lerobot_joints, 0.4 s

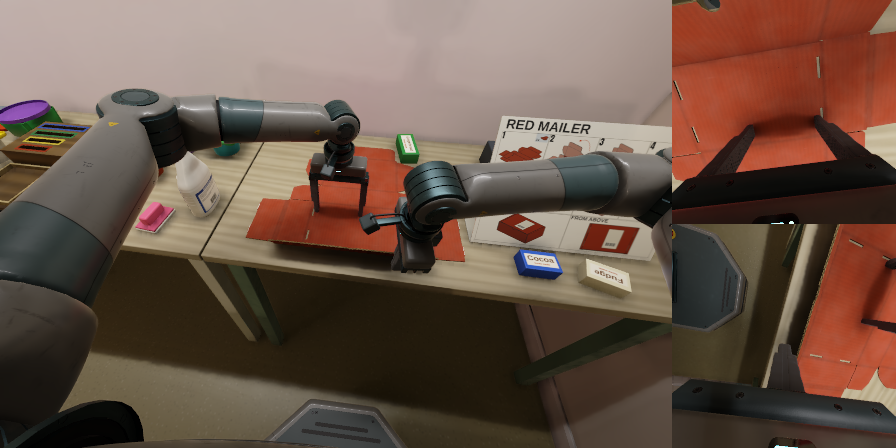R joints 84 31 -93 132 -108 90 6, 467 -90 832, 17 2 -98, 98 9 17, 0. L joints 88 19 -100 84 -92 79 -116, 655 59 795, 1 0 -100, 3 100 0, 111. Torso joints 626. Base. Camera 132 8 1347, 64 7 -76, 11 -99 0
{"right_j1.pos": 83.7, "right_j2.pos": 30.8, "right_j3.pos": -92.8, "right_j4.pos": 131.7, "right_j5.pos": -108.1, "right_j6.pos": 90.1, "right_j7.pos": 5.9, "right_grip.pos": 0, "left_j1.pos": 87.6, "left_j2.pos": 18.9, "left_j3.pos": -99.7, "left_j4.pos": 84.4, "left_j5.pos": -91.8, "left_j6.pos": 79.1, "left_j7.pos": -115.8, "left_grip.pos": 87, "t1.pos": 626.0, "forward.pos": 0.0, "left.pos": 0.0, "turn_left.pos": 0.0}

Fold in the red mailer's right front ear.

{"right_j1.pos": 85.5, "right_j2.pos": 43.3, "right_j3.pos": -94.8, "right_j4.pos": 131.2, "right_j5.pos": -107.7, "right_j6.pos": 81.4, "right_j7.pos": -25.6, "right_grip.pos": 0, "left_j1.pos": 87.0, "left_j2.pos": 18.9, "left_j3.pos": -100.0, "left_j4.pos": 84.2, "left_j5.pos": -91.9, "left_j6.pos": 78.7, "left_j7.pos": -116.2, "left_grip.pos": 87, "t1.pos": 626.4, "forward.pos": 0.0, "left.pos": 0.1, "turn_left.pos": 0.0}
